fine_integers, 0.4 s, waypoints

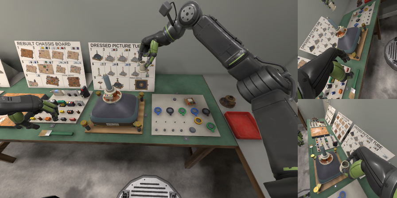R 532 40 283, -34 35 -87, 71 70 1, 13, tips 15 27 124, 15 65 125, 6 45 63, -10 42 56, -22 42 51. L 305 390 169, 1 1 -100, -70 71 0, 41, tips 15 -19 124, 24 -75 125, 7 -75 125, -10 -40 66, -22 -40 59. Base. Head 2 47. Camera 101 4 524, 68 2 -73, 3 -100 0
53210,3989,28303,-10169,-24523,-2792,1252,1533,2713,12415,1498,6450,12534,634,4480,6315,-1038,4201,5605,-2191,4197,5066,30501,38967,16887,-11864,28982,57,4101,1475,-1908,12432,2357,-7504,12527,674,-7515,12511,-995,-3993,6568,-2164,-3959,5924,0,0,0,306,8211

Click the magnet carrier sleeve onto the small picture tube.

49920,14835,31860,-10115,-24494,-2848,0,1625,4074,12036,1673,5116,12112,632,4484,6310,-1061,4223,5592,-2149,4198,5050,30513,38974,16876,-11862,28976,47,4100,1484,-1888,12433,2354,-7510,12524,671,-7522,12507,-998,-3985,6567,-2158,-3968,5904,-2,3,3,301,8210
